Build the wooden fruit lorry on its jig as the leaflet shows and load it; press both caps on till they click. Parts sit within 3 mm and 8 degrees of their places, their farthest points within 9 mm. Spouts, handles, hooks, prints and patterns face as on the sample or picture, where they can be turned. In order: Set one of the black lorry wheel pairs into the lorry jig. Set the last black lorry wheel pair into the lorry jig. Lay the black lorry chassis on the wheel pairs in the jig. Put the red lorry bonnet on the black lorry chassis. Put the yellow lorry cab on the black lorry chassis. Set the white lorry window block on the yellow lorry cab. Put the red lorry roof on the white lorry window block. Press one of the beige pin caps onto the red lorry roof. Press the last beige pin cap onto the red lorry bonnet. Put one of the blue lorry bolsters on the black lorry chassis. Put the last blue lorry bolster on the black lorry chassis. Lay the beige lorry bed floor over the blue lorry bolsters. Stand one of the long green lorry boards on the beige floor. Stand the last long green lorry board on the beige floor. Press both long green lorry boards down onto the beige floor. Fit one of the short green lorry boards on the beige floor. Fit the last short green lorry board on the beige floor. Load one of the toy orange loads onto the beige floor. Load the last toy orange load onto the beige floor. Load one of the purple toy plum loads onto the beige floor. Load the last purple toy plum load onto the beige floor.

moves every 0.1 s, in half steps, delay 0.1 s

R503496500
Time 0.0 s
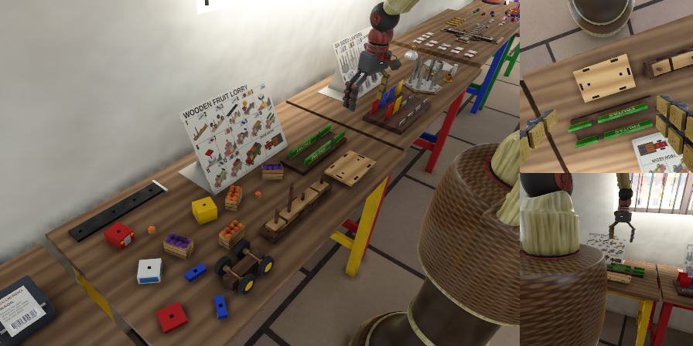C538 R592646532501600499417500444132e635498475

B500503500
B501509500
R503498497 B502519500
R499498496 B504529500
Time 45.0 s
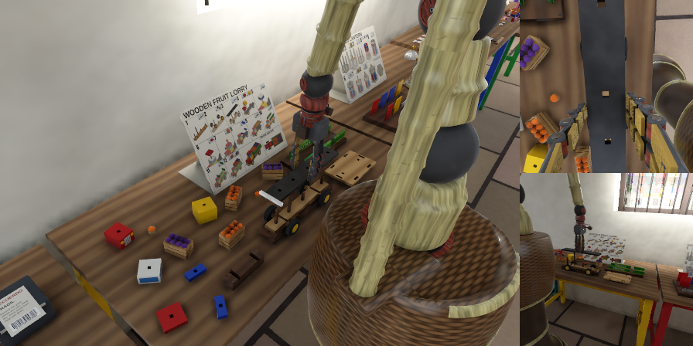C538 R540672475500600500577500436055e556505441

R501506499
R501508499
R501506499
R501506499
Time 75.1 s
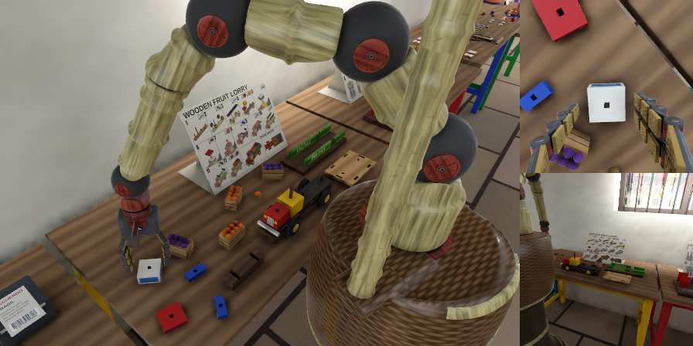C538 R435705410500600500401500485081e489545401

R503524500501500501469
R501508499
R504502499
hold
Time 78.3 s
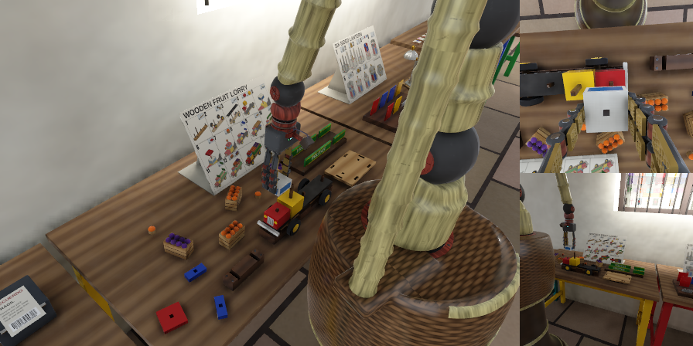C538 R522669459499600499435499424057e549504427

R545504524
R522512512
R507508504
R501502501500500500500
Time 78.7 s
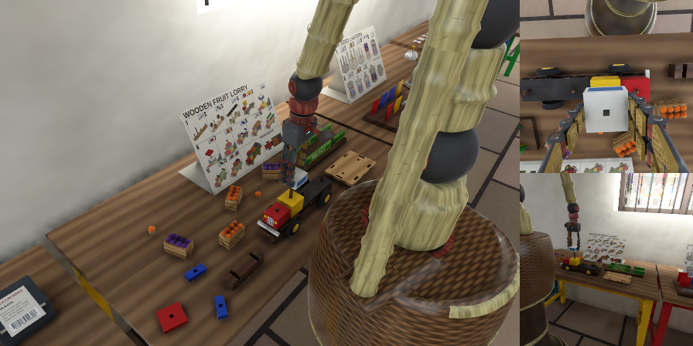C538 R532669465500600500436500423057e554504430

hold
hold
hold
R503498500
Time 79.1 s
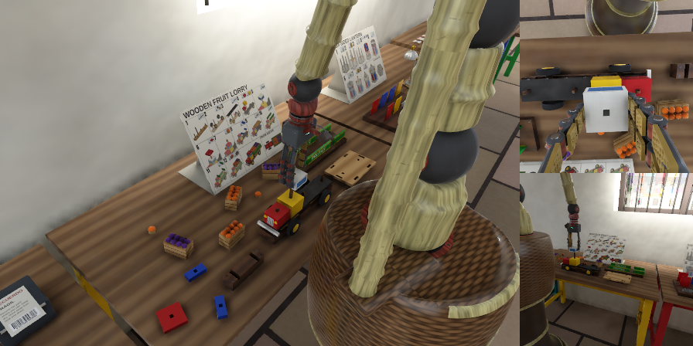C538 R532670465500600500436500423057e553504431

R501504501
R500508500
R500508500
R501508499500500500500
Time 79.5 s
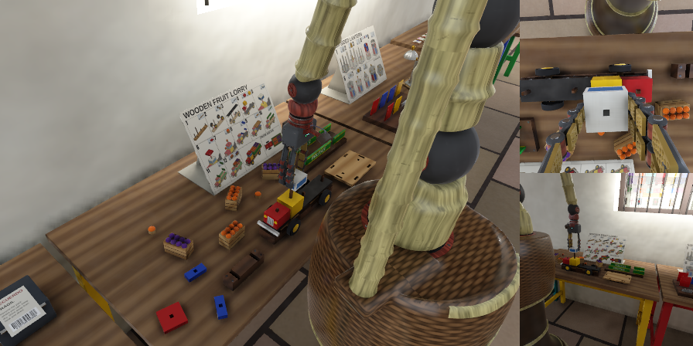C538 R532671465500600500436500423057e553505432

R503508497
R503508497
R503508500
R503506500
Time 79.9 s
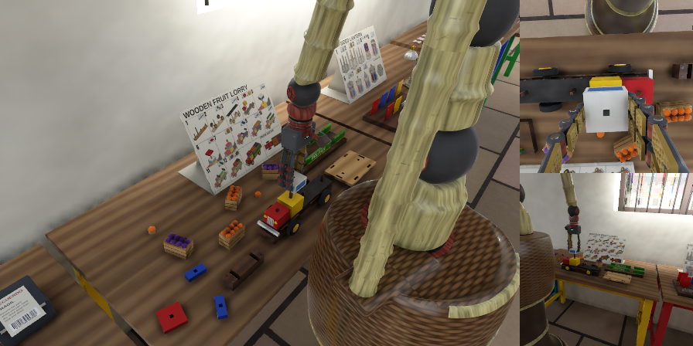C538 R531673465500600500436500423057e552506433

hold
hold
hold
R501504499
R501514499
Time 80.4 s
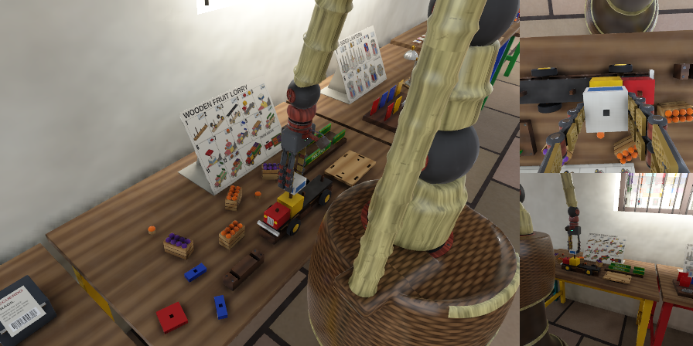C538 R532674465500600500436500423057e551507434

R501528499
R503536500
R503538500500500500500
R504532499
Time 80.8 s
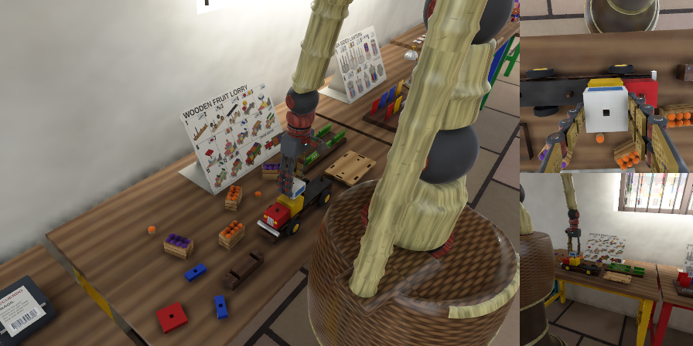C538 R531680465500600499436500423057e549511438

R503522497
R501512499
R501504499
hold
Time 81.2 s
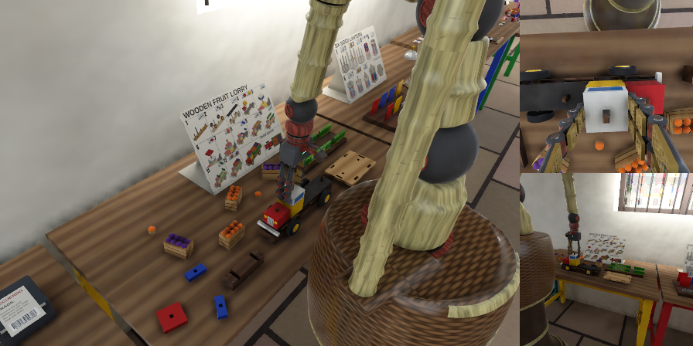C538 R531685465501600499436500423057e547515441

R503498500
hold
hold
R503498500500500500511
hold
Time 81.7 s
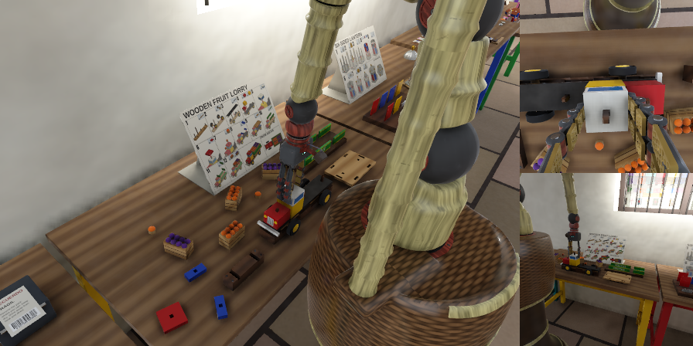C538 R531686465500600499436500423057e547516441

hold
hold
hold
hold
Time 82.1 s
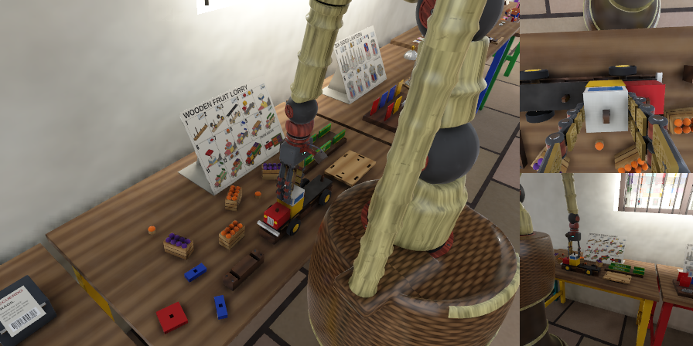C538 R531686465500600499436500423060e547516441

hold
hold
R501492499
R503482500
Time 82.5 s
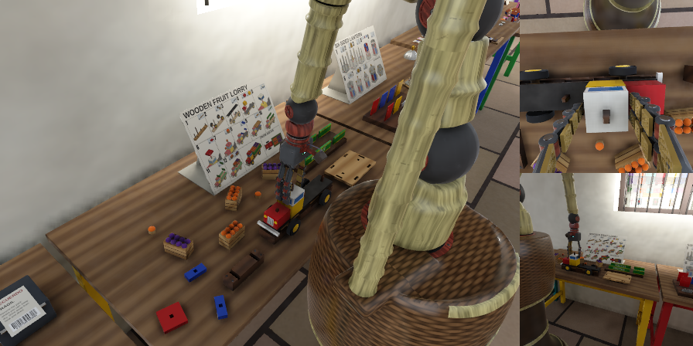C538 R531686465500600499436500423068e547516441

R501464499500500500514
R502442496
R492428486
R477424470500502500500
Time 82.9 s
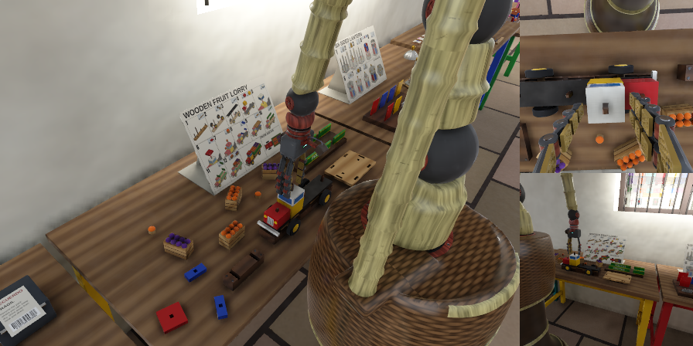C538 R531678465500600500436500423068e549511437

R455444446500504500500
R434474422500506500500
R421506404497508500500
R414524400499510501500
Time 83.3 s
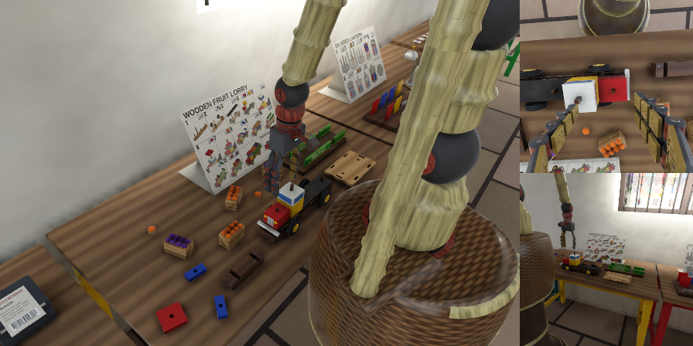C538 R521669453501600501434501425082e549503425

R414534397499512501500
R415536396497512503500
R415536396497512503500
R416536397497514503500
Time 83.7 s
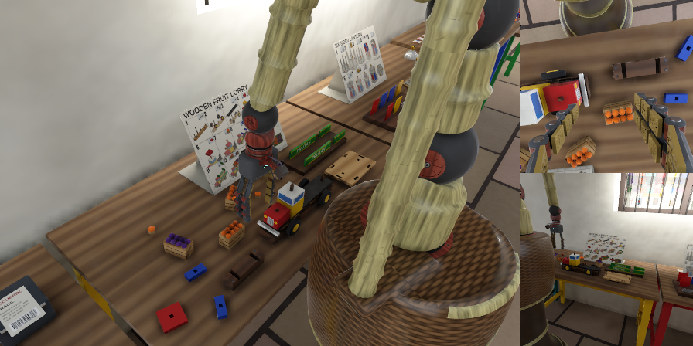C538 R503676433501600501428501431082e535507416

R415536396497514503500
R415536396497514503500
R415536396497512503500
R416536397497512503500
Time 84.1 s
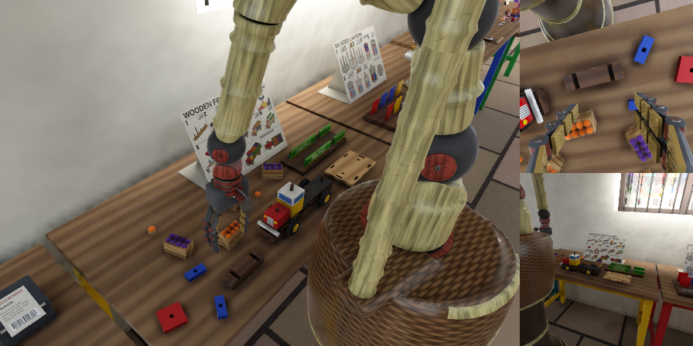C538 R486683413501600501422501438082e520514405

R416536397497512503500
R415538396497512503500
R418540399497510503500
R423546405497508503500
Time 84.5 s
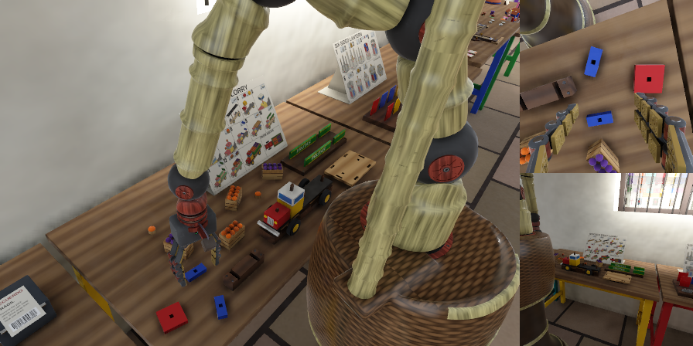C538 R469691393501600501417501444082e507522392

R436552420499506501500
R453556442
R474550467
R492540486
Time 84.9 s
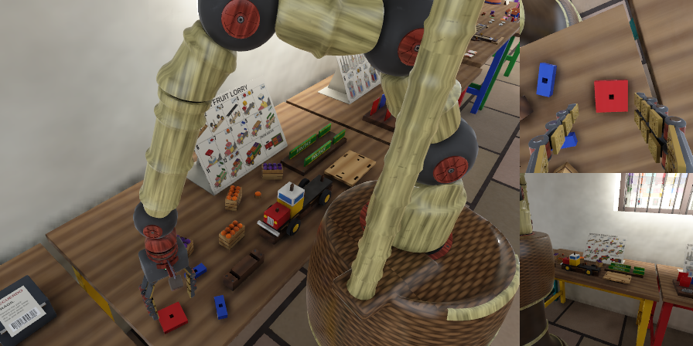C538 R456701379502600501415502447082e497534381

R500524497
hold
hold
hold
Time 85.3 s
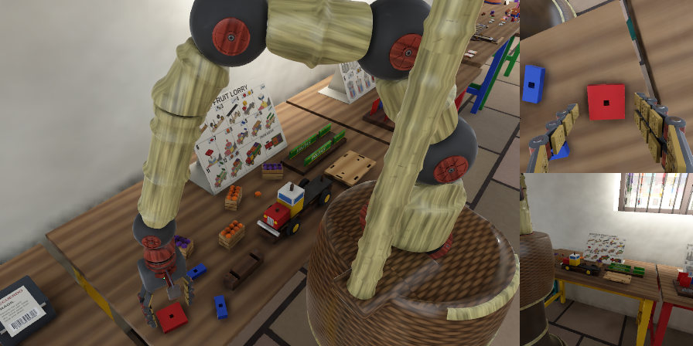C538 R456706378501600500415501447082e494539380

R503502500
R503510500
R503520500
R501526501500500503500
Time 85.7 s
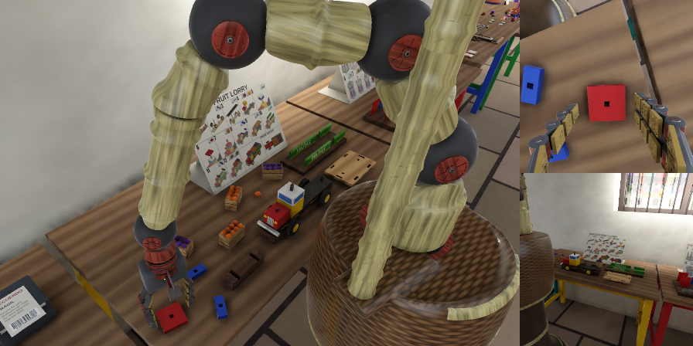C538 R456708378501600500415501447082e494540380

R500522500
R503516500500500500470
R503506500500500500500
R503502500
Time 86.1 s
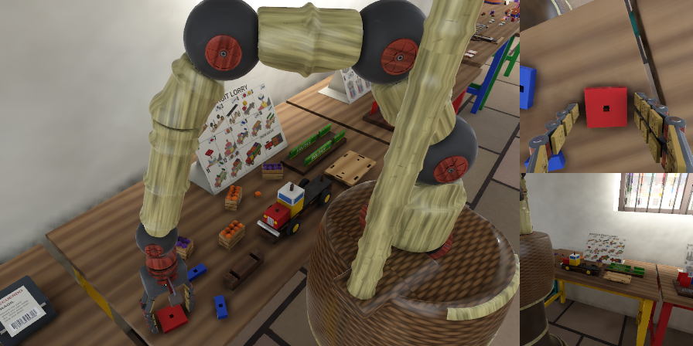C538 R456713378501600500415500447082e492544380

hold
hold
hold
hold
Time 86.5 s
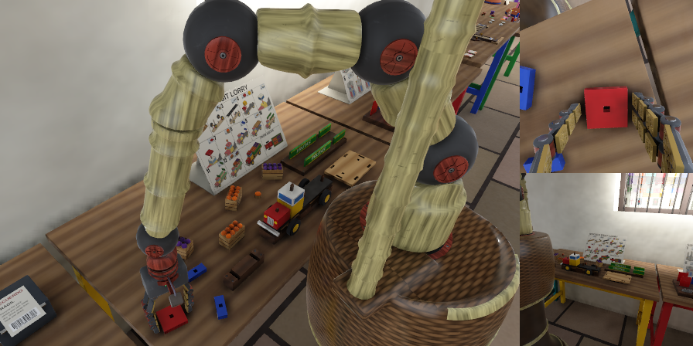C538 R456713378500600500415500447072e492545380

hold
hold
hold
R503486500
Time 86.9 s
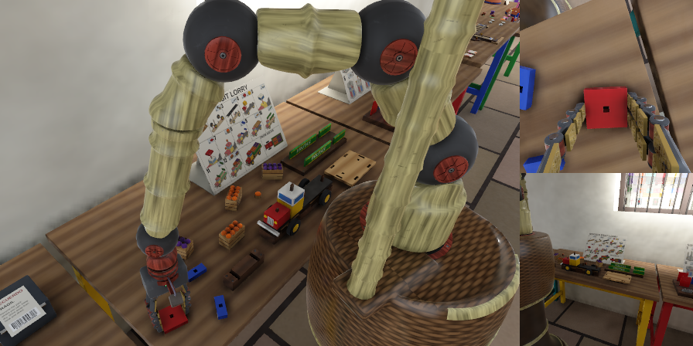C538 R456713378500600500415500447059e492545380

R504474502500500500490
R512452510
R525438523
R543428548500496500500
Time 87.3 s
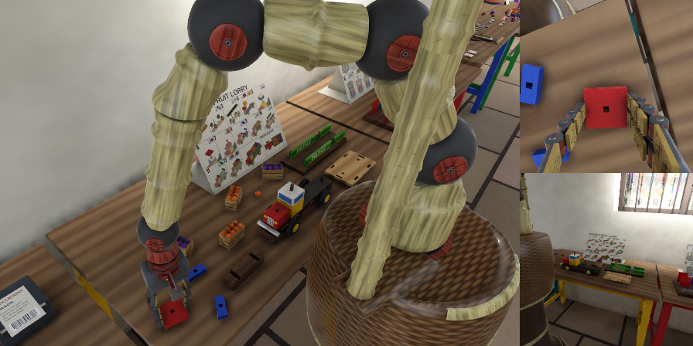C538 R457707379500600500415500447059e494541381

R563432570500494500500
R580442587501492499500
R587450597501490499500
R589456600501488499500
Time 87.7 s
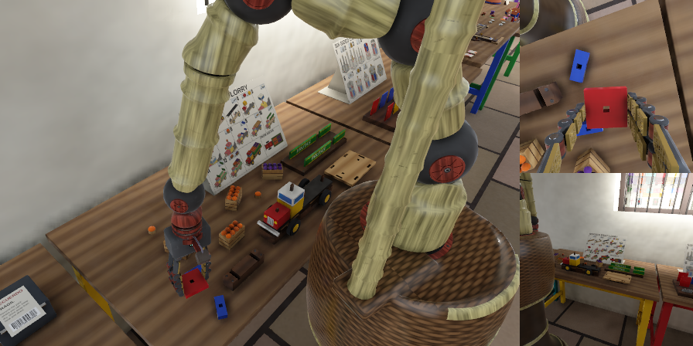C538 R469694394499600499418499443059e503527390

R591460601501488499500
R591462601503486497500
R591460601503486497500
R591460601503486497500
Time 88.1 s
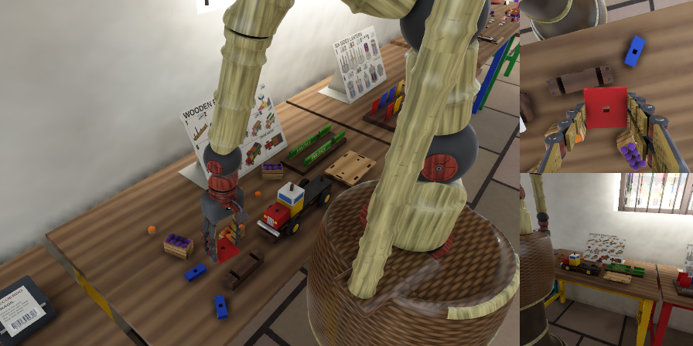C538 R487687414499600499423499436059e515518404

R591460601501488499500
R591460601501486499500
R592458603503486497500
R592458603503488497500
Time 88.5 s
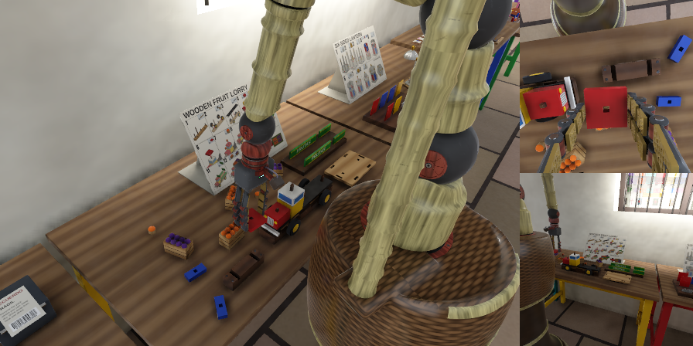C538 R504679434499600499430498429059e530511416

R591460601503488497500
R588464599503490497500
R584468594503492497500
R570478580
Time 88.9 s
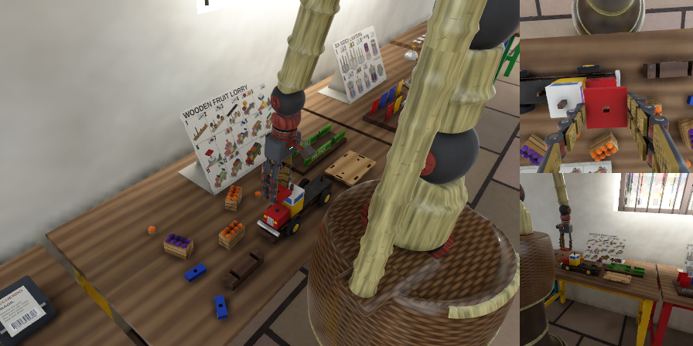C538 R522672454499600499435499424059e546505425

R556490562
R536502538
R519510520
R507510507
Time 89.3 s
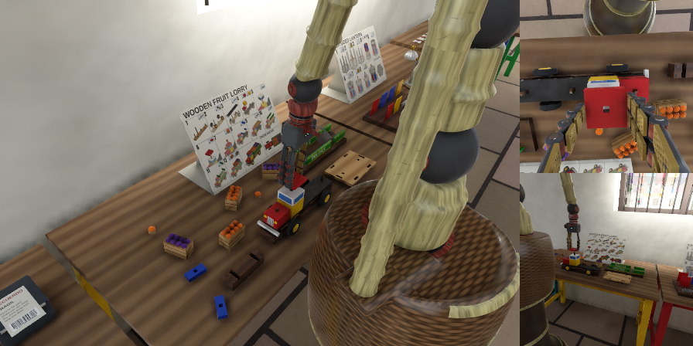C538 R532670465499600499436499423059e553504431

hold
hold
hold
hold
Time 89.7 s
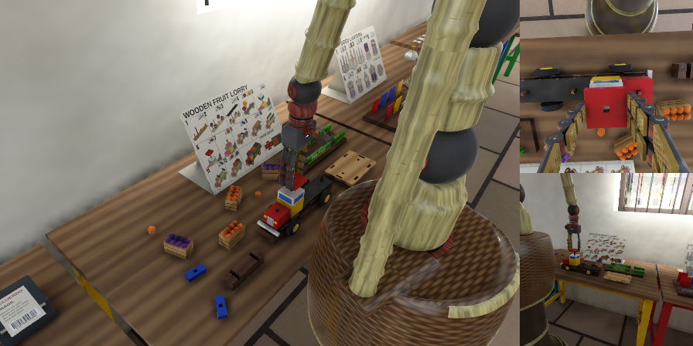C538 R532672465500600500436500423059e553505432

R501502499499500499500
R501506499
R500508500
R501508499
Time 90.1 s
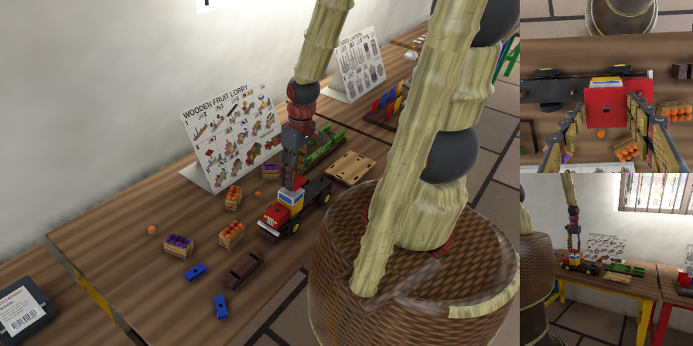C538 R532673465501600499436500423059e552506433

R503508497
R503508497
R503508500
R503510500
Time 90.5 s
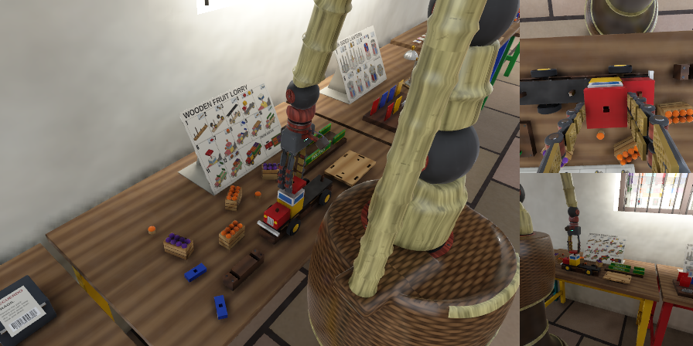C538 R531675465501600499436500423059e551508434

R503510500
R503508500
R503508500
R501508499
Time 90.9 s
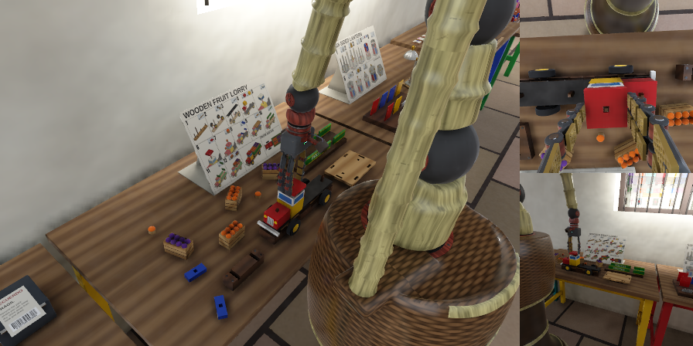C538 R532677465501600499436500423059e550509436

R501508499
R501506499
R503504500
hold
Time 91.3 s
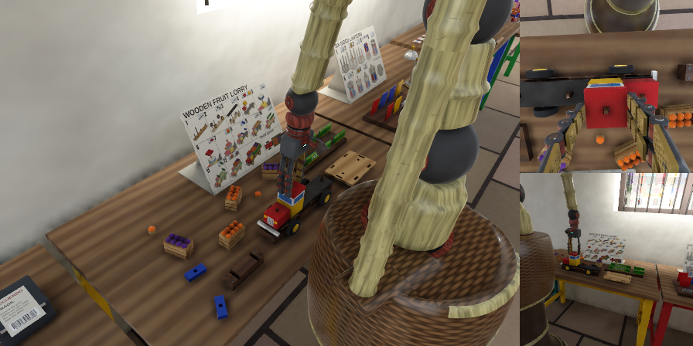C538 R531680465501600499436500423059e549511437

hold
hold
R503498497499500499511
hold
hold
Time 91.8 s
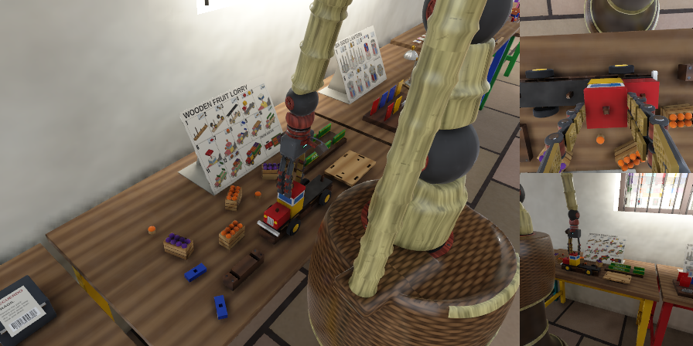C538 R531680465501600499436500423059e549511438

hold
hold
hold
hold
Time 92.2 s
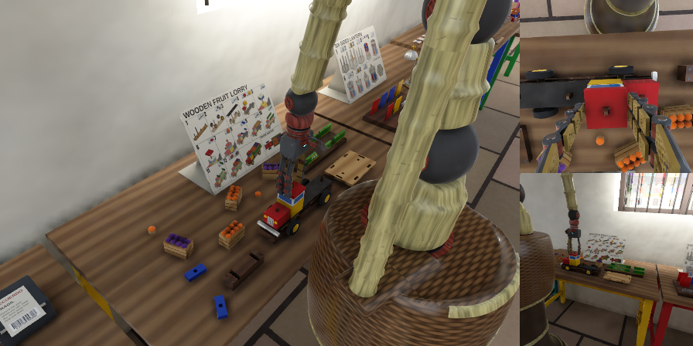C538 R532680465501600499436500423066e549511438

Re487492527
R503492500
R503484500
R500468503501500501474
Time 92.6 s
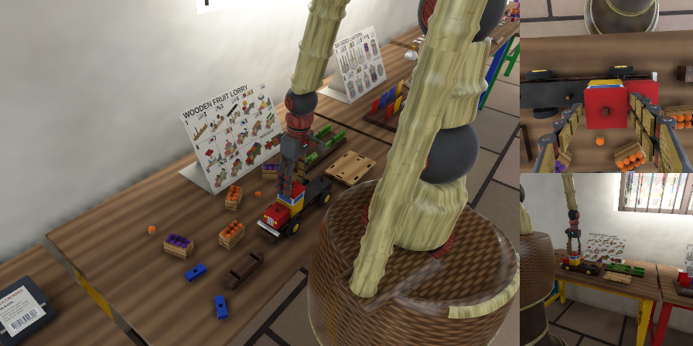C538 R532680465501600499436500423070e548511439

R496452507
R481454524500496500500
R465474544500492500500
R450504564500488500500
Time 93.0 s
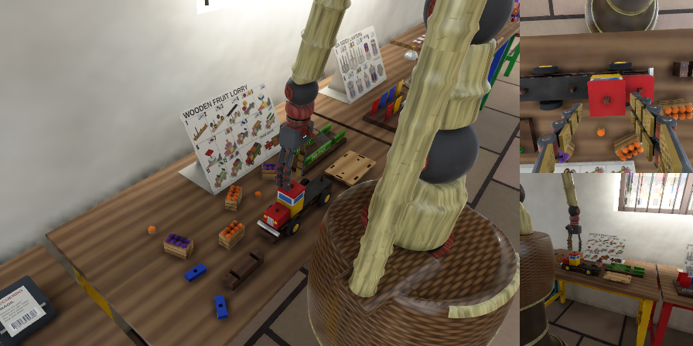C538 R530672467501600499437500423069e550506435

R440528576499486501500
R438548578499484501500
R441560572501482501500
R450570561503482503500
